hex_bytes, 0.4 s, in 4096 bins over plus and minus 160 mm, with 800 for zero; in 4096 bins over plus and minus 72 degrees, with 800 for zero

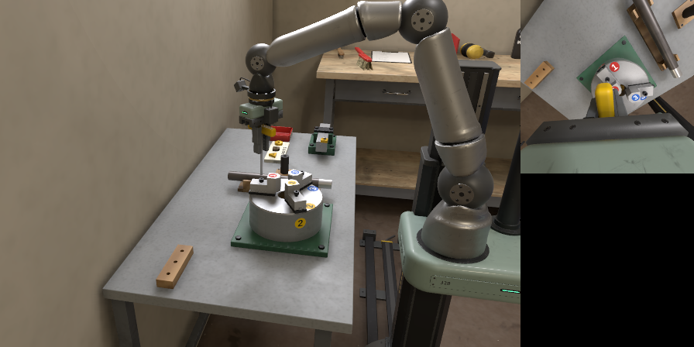R 2 444 1069, 0 100 0, 71 0 70, 17. Base. Camera 677, 0 44 90, 100 0 0

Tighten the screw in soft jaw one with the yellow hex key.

7FF7FE8C9800800837FFC800800800
